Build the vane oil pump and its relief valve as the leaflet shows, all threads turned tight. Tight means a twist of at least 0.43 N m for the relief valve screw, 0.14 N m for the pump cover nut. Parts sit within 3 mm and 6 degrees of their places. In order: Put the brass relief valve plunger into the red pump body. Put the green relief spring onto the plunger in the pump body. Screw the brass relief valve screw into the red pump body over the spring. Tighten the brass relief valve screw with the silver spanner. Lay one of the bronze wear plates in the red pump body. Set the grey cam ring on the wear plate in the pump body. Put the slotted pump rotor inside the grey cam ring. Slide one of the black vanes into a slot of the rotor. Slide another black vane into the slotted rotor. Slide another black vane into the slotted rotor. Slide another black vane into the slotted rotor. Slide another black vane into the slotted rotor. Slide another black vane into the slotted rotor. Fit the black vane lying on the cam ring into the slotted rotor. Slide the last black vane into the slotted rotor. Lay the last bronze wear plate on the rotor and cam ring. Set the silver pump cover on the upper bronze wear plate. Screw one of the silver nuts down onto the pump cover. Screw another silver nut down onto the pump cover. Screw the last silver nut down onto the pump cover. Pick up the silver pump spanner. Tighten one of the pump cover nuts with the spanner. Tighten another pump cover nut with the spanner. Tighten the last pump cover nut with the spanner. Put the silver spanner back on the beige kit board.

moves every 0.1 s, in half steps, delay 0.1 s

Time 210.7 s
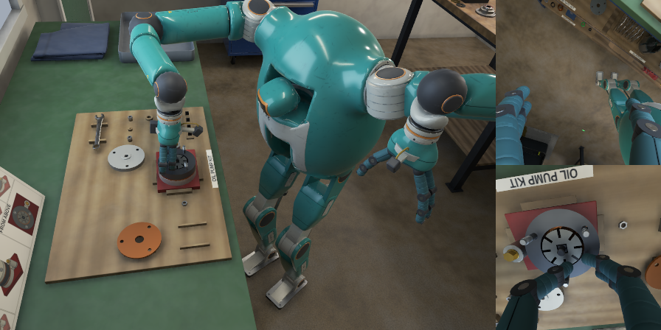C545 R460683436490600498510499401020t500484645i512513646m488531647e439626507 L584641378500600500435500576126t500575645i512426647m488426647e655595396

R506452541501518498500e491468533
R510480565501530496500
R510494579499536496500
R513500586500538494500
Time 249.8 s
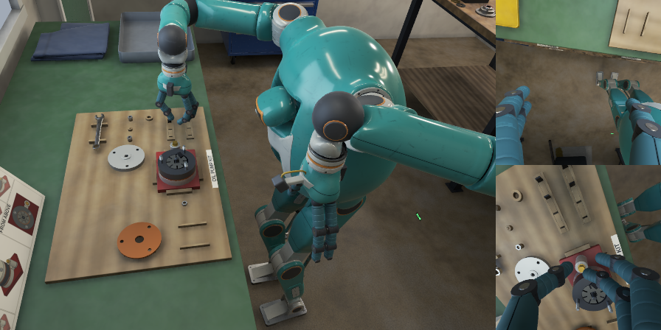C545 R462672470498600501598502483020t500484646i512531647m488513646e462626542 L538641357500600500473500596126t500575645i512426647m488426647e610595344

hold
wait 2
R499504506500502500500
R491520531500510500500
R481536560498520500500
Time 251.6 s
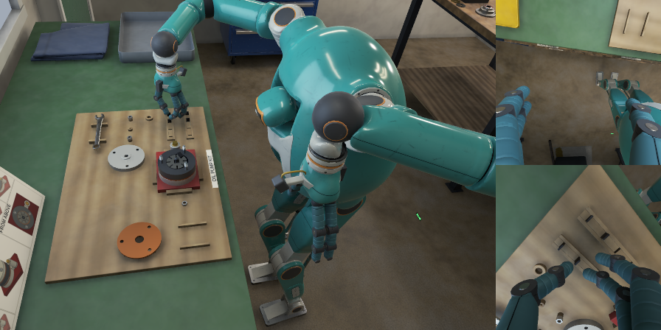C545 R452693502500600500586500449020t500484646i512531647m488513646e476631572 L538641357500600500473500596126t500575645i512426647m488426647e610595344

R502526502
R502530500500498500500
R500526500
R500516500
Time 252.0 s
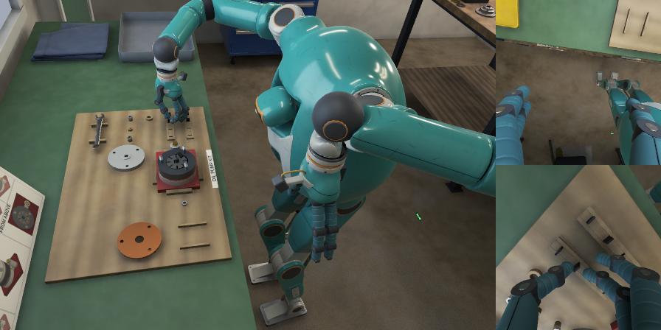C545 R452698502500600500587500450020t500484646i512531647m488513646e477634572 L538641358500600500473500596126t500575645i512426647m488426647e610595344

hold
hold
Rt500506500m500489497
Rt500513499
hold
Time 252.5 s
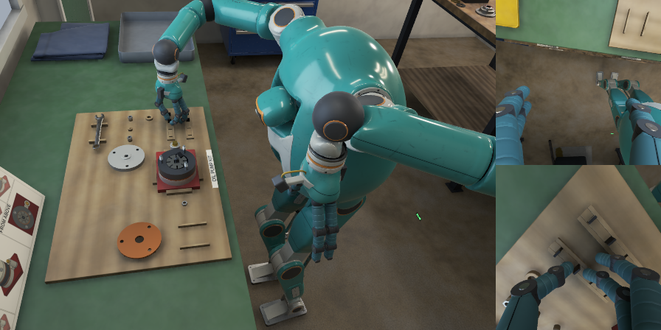C545 R452698502499600500586501450016t500486645i512531647m488509645e477634572 L538641357500600500473500596126t500575645i512426647m488426647e610595344

hold
Rm500495497
Rm500492495
Rm500489493
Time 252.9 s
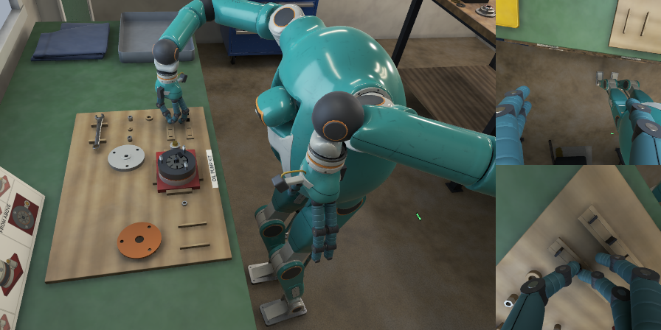C545 R452698502499600500586501450007t500493646i512531647m488505644e477634572 L538641358500600500473500596126t500575645i512426647m488426647e610595344

Rm500488492
Rm500487492
Rm500486493
Rm500486494
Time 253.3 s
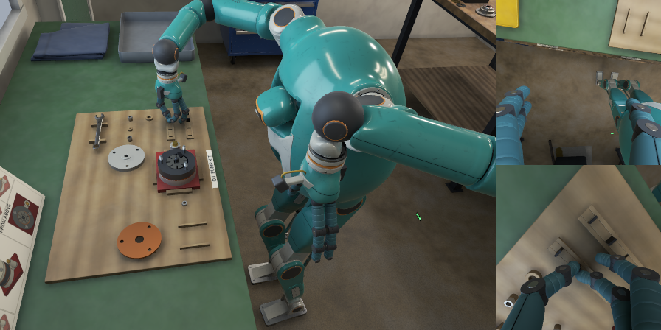C545 R452698502499600500586501450006t500493646i512531647m488503642e477634572 L538641358500600500473500596126t500575645i512426647m488426647e610595344

hold
R500502500
R500490500
R501472496
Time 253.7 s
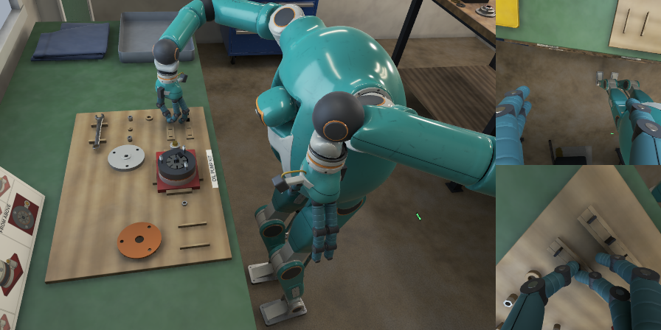C545 R452698502499600500587501450007t500492646i512531647m488501643e477634572 L538641357500600500473500596126t500575645i512426647m488426647e610595344

R506454475500502500500
R512448449500506500500
R518452426500508500500e463490442
R520458412500510500500e457492426
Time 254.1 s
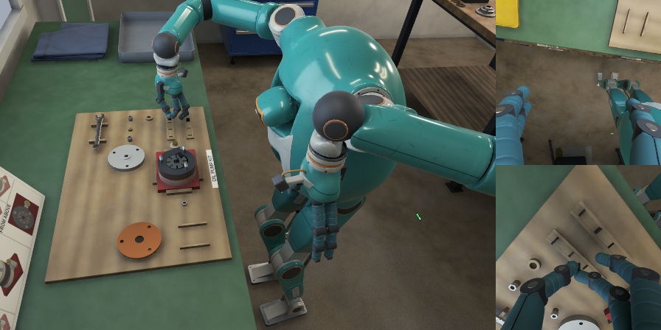C545 R454689495499600500585500447007t500492647i512531647m488501643e472631565 L538641358500600500473500596126t500575645i512426647m488426647e610595344

R523460404500512500500
R523464404500512500500
R523460404500512500500
R523464406500512500500
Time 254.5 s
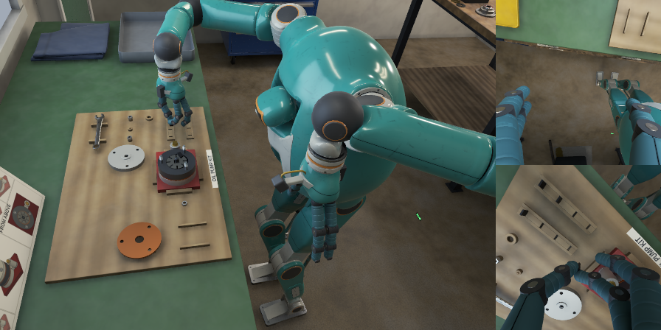C545 R459680474499600500580501440007t500492647i512531647m488501643e463630546 L538641358500600500473500596126t500575645i512426647m488426647e610595344

R523474404500512500500
R524486400500512500500
R524496400498514500500
R520500410498512500500
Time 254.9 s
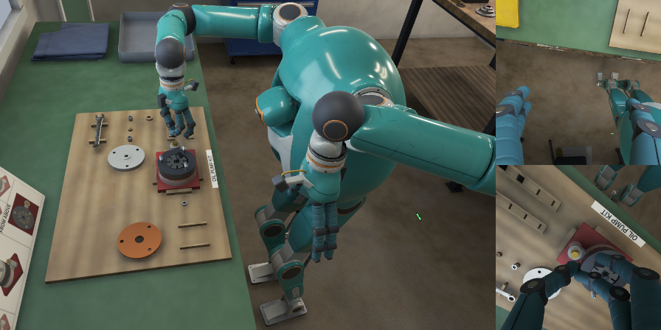C545 R464676454499600500574501433007t500492647i512531647m488501643e460629524 L538641358500600500473500596126t500575645i512426647m488426647e610595344

R513500441
R506500475500502502500
hold
hold
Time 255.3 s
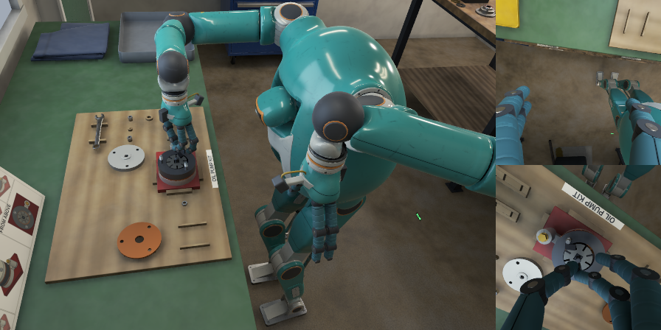C545 R466676443499600500571501430007t500492647i512531647m488501643e460629516 L538641357500600500473500596126t500575645i512426647m488426647e610595344

hold
hold
R501498496500516498500
R501496494500532498500
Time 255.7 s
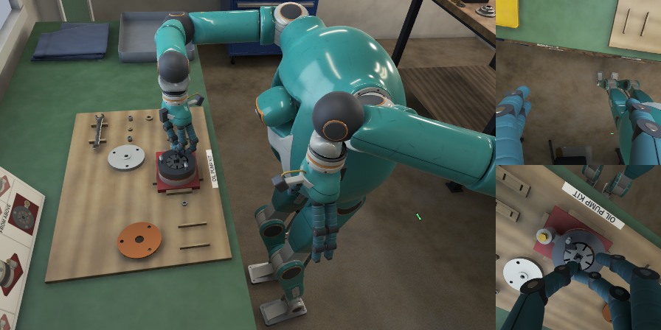C545 R466676443499600500571501429007t500492647i512531647m488501643e460629516 L538641357500600500473500596126t500575645i512426647m488426647e610595344

R499496492502538500500
R500498490502538500500
R500500490502540500500
R502500490500540498500
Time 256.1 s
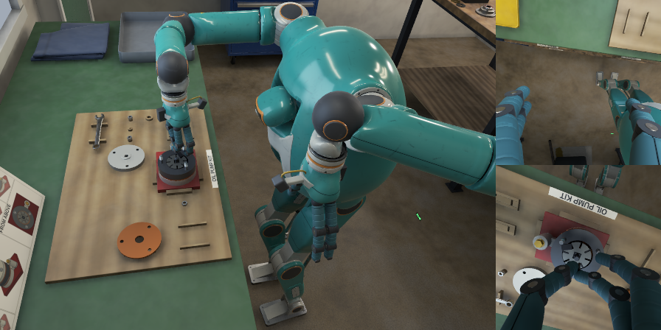C545 R466675441500600501548501412007t500492647i512531647m488501643e461629513 L538641357500600500473500596126t500575645i512426647m488426647e610595344

R502500490500540498500
R499500492500538498500
R499500492500538500500e499494492
R502500490502540500500e499480494
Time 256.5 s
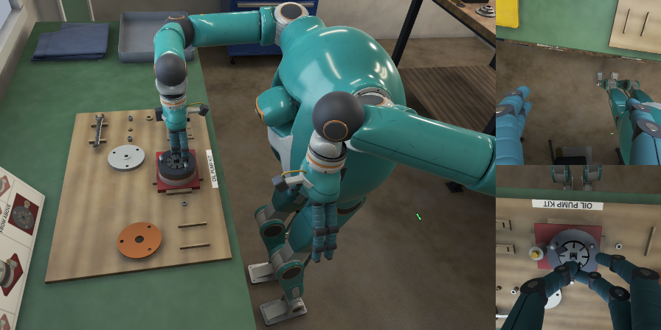C545 R466675439501600501521501402007t500492647i512531647m488501643e461629511 L538641357500600500473500596126t500575645i512426647m488426647e610595344

R502500490502540498500e499472494
R500498490500538498500e501480494
R499500492500538498500
R499500492500538500500
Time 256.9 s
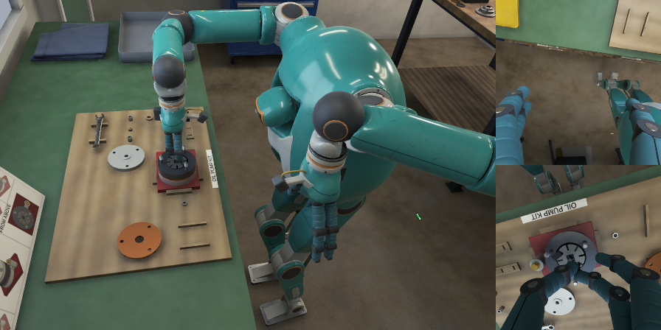C545 R466675437503600502492502400007t500492647i512531647m488501643e461625510 L538641357500600500473500596126t500575645i512426647m488426647e611595344

R499502492500540500500
R501504492500538498500
R501510492500530498500
R501518494500520500500
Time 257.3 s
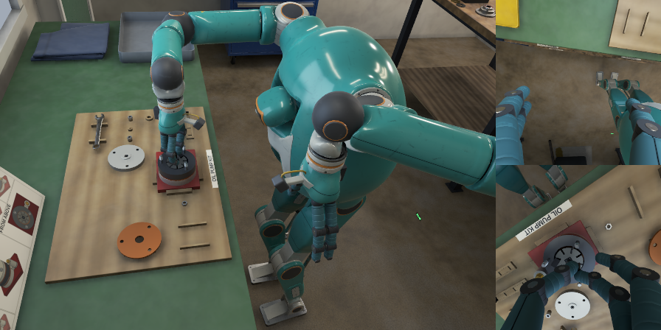C545 R466675435504600501464502407007t500492647i512531647m488501643e461626508 L538641357500600500473500596126t500575645i512426647m488426647e610595344

R500528498500512500500
R500532500
R498524500
hold
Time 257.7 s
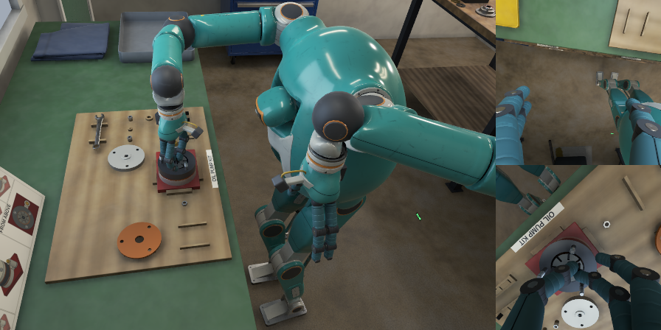C545 R466681435504600501457503410007t500492647i512531647m488501643e461630508 L538641358500600500473500596126t500575645i512426647m488426647e610595344

hold
hold
R502506500
R500510500502498500500
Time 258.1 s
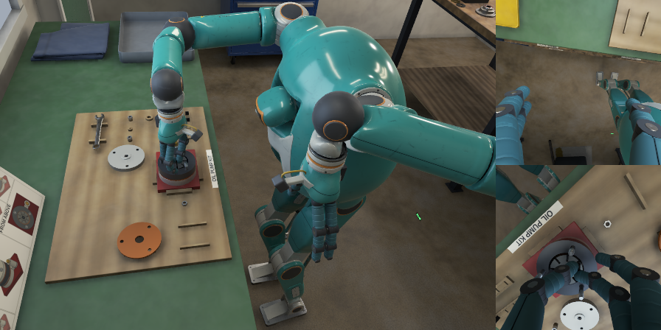C545 R466682435504600501457502410007t500492647i512531647m488501643e461630508 L538641357500600500473500596126t500575645i512426647m488426647e610595344

R500512500
R500508500502500498500
R500508500
R500508500
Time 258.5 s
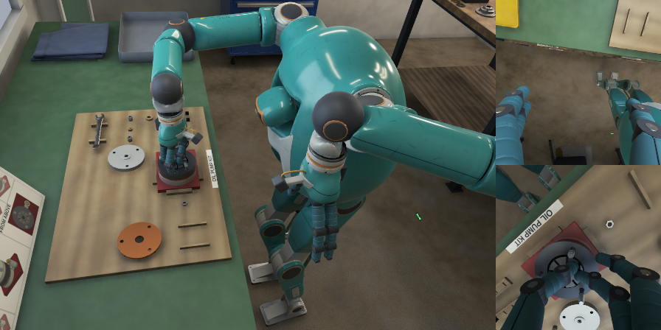C545 R466684435505600502458504410007t500492647i512531647m488501643e462631508 L538641357500600500473500596126t500575645i512426647m488426647e610595344

hold
hold
hold
Rt500489500m500516505
Rt500487499m500519506
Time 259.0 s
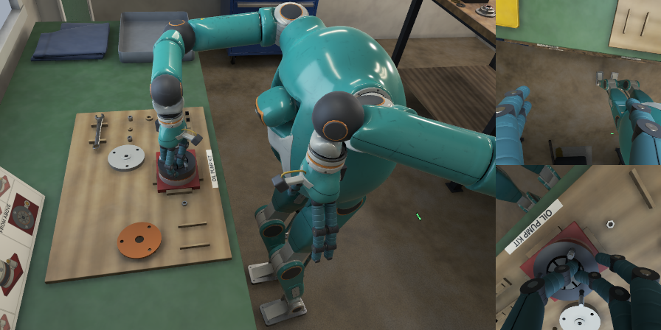C545 R466685435505600502458504409007t500491647i512531647m488501643e462631508 L538641357500600500473500596126t500575645i512426647m488426647e610595344

Rt500489498m500520507
Rt500494499m500512503
Rt500501500m500499499
Rt500504501m500494497
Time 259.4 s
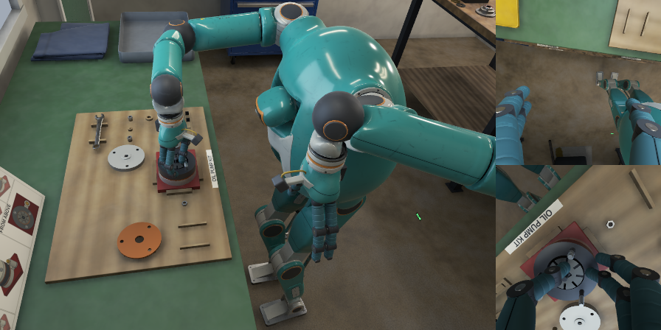C545 R466685435505600502458504409028t500480645i512531647m488519648e462631508 L538641358500600500473500596126t500575645i512426647m488426647e610595344

Rm500491497
Rt500503500
hold
Rm500498499
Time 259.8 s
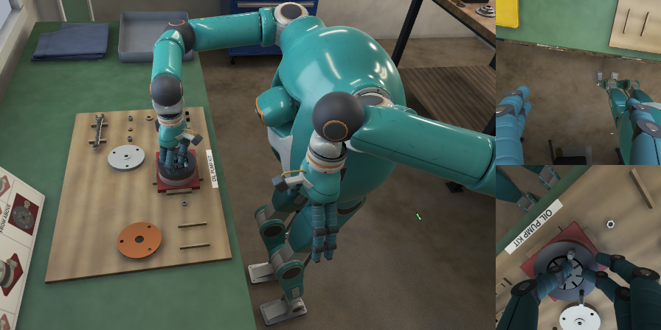C545 R466685435505600502458504409019t500484646i512531647m488510645e462631508 L538641358500600500473500596126t500575645i512426647m488426647e610595344

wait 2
R501470506500498500500
R501442520500492502500
R500450555500468502500
R501480587500446502500
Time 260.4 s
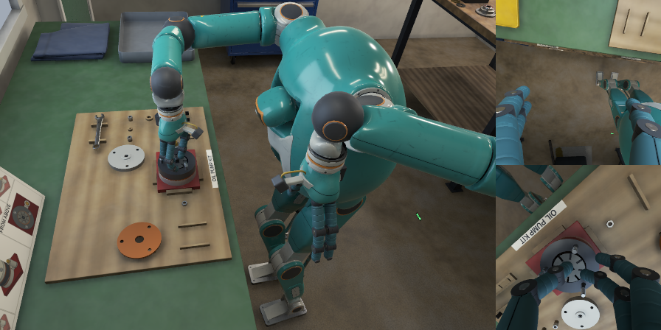C545 R466677438504600502463503407019t500484646i512531647m488509645e461627513 L538641357500600500473500596126t500575645i512426647m488426647e611595344

R501496608500434500500e494492602
R501500613498430502500
R501512611498432502500
R501524609500434500500
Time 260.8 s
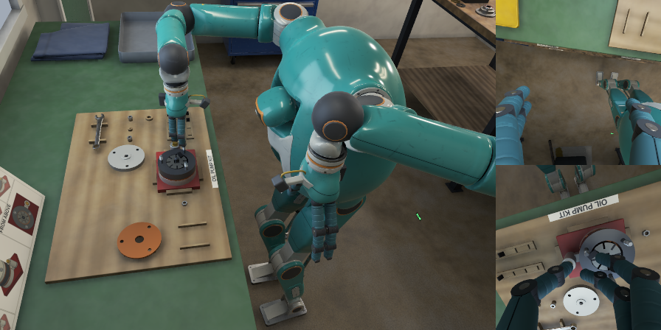C545 R467676461501600502510502401019t500484646i512531647m488509645e461627536 L538641358500600500473500596126t500575645i512426647m488426647e610595344

R501534608500434500500
R501538608500434500500
R502542606498436500500
R500542605498436500500
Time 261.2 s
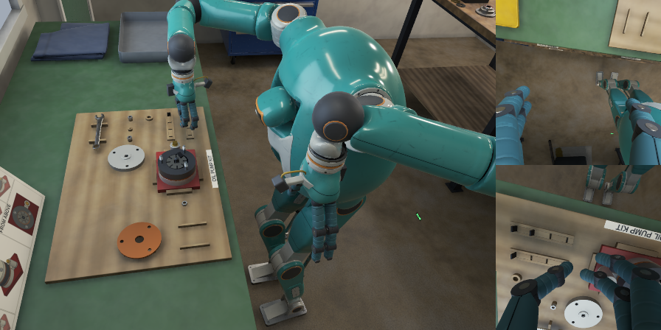C545 R467684484499600501555502417019t500484646i512531647m488509645e469629560 L538641357500600500473500596126t500575645i512426647m488426647e611595344

R500542601498438500500
R500540593498442500500
R502524555500464500500
R501508520
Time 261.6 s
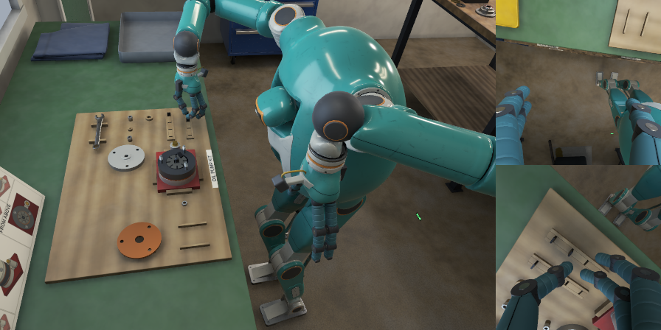C545 R467692504499600499585500447019t500484646i512531647m488509645e481627578 L538641358500600500473500596126t500575645i512426647m488426647e611595344

hold
hold
R498514498500496498500
R498528500500492500500
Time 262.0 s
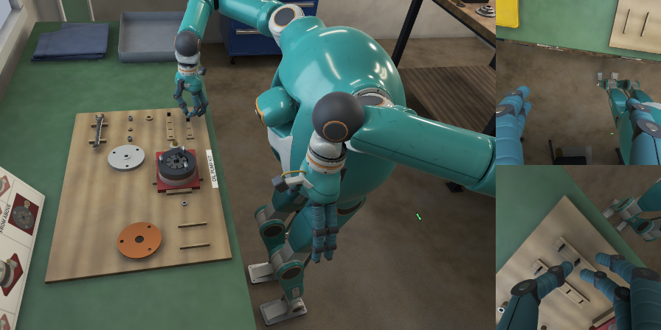C545 R467693505499600500586501449019t500484646i512531647m488509645e481627578 L538641357500600500473500596126t500575645i512426647m488426647e610595344

R498530500500494500500
R498524500
R500514498
R500506500
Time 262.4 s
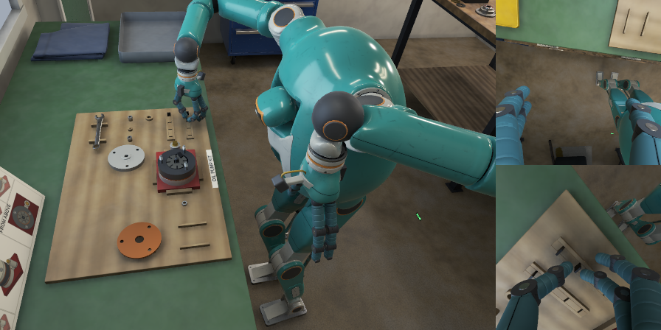C545 R466698505499600500588501452018t500484646i512531647m488509645e481630577 L538641357500600500473500596126t500575645i512426647m488426647e610595344

hold
hold
Rt500510499m500492497
Rt500513498m500493498
hold
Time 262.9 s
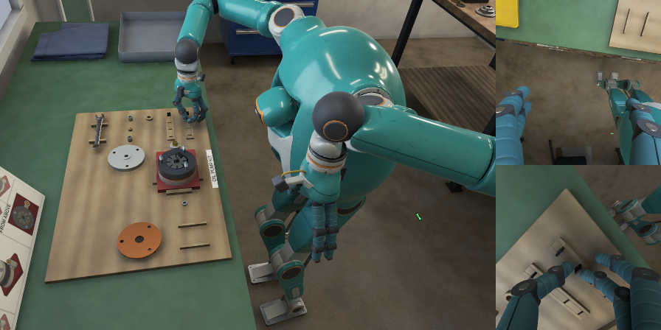C545 R466698505499600500588501452014t500487645i512531647m488506644e481630577 L538641357500600500473500596126t500575645i512426647m488426647e610595344

Rt500508498
Rt500506499m500495498
Rm500492497
Rm500490496
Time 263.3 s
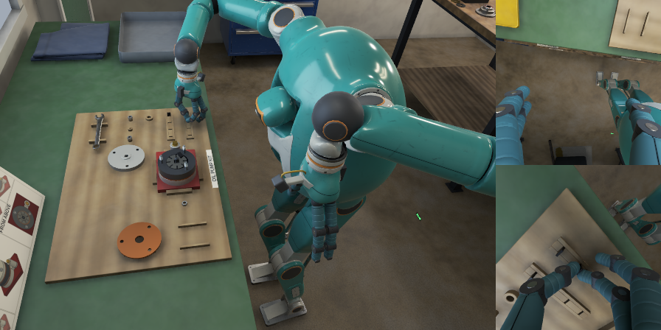C545 R466699505499600500588501452007t500494645i512531647m488505644e481630577 L538641358500600500473500596126t500575645i512426647m488426647e610595344

Rm500487495
Rm500486494
Rm500485492
hold
